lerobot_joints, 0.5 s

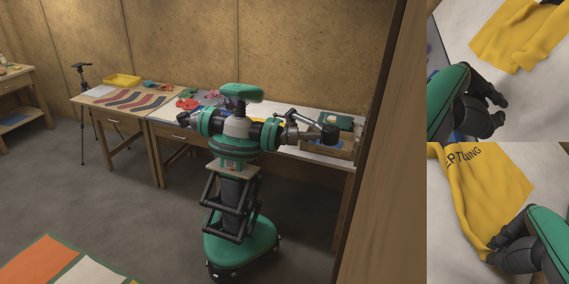R joints 111 75 -96 136 67 -71 57, 449 -198 36, -14 -2 -99, 98 14 -14, 0, tips 14 36 126, 22 50 126, 1 51 127, -13 47 122, -27 49 109. L joints 59 63 -39 135 57 -91 50, 453 187 47, -13 2 -99, -98 13 13, 0, tips 10 -38 122, 20 -54 127, 6 -43 73, -10 -40 64, -21 -39 58. Torso joints 141. Base. Camera -1395 -652 1164, 74 42 -53, 46 -89 -5
{"right_j1.pos": 110.6, "right_j2.pos": 75.1, "right_j3.pos": -95.7, "right_j4.pos": 135.9, "right_j5.pos": 66.5, "right_j6.pos": -71.5, "right_j7.pos": 57.1, "right_grip.pos": 0, "right_thumb_x.pos": 14.1, "right_thumb_y.pos": 35.9, "right_thumb_z.pos": 125.8, "right_index_x.pos": 22.1, "right_index_y.pos": 50.2, "right_index_z.pos": 125.6, "right_middle_x.pos": 1.1, "right_middle_y.pos": 51.3, "right_middle_z.pos": 126.8, "right_ring_x.pos": -12.5, "right_ring_y.pos": 47.1, "right_ring_z.pos": 121.6, "right_little_x.pos": -27.2, "right_little_y.pos": 49.1, "right_little_z.pos": 108.7, "left_j1.pos": 58.5, "left_j2.pos": 62.6, "left_j3.pos": -38.8, "left_j4.pos": 135.3, "left_j5.pos": 57.4, "left_j6.pos": -91.1, "left_j7.pos": 50.0, "left_grip.pos": 0, "left_thumb_x.pos": 10.2, "left_thumb_y.pos": -38.2, "left_thumb_z.pos": 122.5, "left_index_x.pos": 20.3, "left_index_y.pos": -53.7, "left_index_z.pos": 126.6, "left_middle_x.pos": 6.2, "left_middle_y.pos": -43.4, "left_middle_z.pos": 72.6, "left_ring_x.pos": -9.9, "left_ring_y.pos": -39.9, "left_ring_z.pos": 64.5, "left_little_x.pos": -21.1, "left_little_y.pos": -38.8, "left_little_z.pos": 58.2, "t1.pos": 140.8, "forward.pos": 0.0, "left.pos": 0.0, "turn_left.pos": 0.0}

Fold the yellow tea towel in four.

{"right_j1.pos": 110.6, "right_j2.pos": 75.1, "right_j3.pos": -95.7, "right_j4.pos": 135.9, "right_j5.pos": 66.6, "right_j6.pos": -71.5, "right_j7.pos": 57.1, "right_grip.pos": 0, "right_thumb_x.pos": 19.1, "right_thumb_y.pos": 73.3, "right_thumb_z.pos": 108.6, "right_index_x.pos": 18.5, "right_index_y.pos": 30.3, "right_index_z.pos": 116.8, "right_middle_x.pos": 4.7, "right_middle_y.pos": 38.8, "right_middle_z.pos": 120.0, "right_ring_x.pos": -12.4, "right_ring_y.pos": 47.1, "right_ring_z.pos": 121.4, "right_little_x.pos": -27.6, "right_little_y.pos": 49.5, "right_little_z.pos": 108.7, "left_j1.pos": 66.6, "left_j2.pos": 49.9, "left_j3.pos": -43.9, "left_j4.pos": 129.7, "left_j5.pos": 48.9, "left_j6.pos": -99.3, "left_j7.pos": 56.3, "left_grip.pos": 28, "left_thumb_x.pos": 12.2, "left_thumb_y.pos": -17.2, "left_thumb_z.pos": 123.5, "left_index_x.pos": 17.6, "left_index_y.pos": -74.9, "left_index_z.pos": 125.7, "left_middle_x.pos": 6.2, "left_middle_y.pos": -43.5, "left_middle_z.pos": 73.8, "left_ring_x.pos": -9.9, "left_ring_y.pos": -39.9, "left_ring_z.pos": 65.5, "left_little_x.pos": -21.2, "left_little_y.pos": -38.8, "left_little_z.pos": 59.3, "t1.pos": 140.8, "forward.pos": 0.1, "left.pos": 0.2, "turn_left.pos": 0.0}
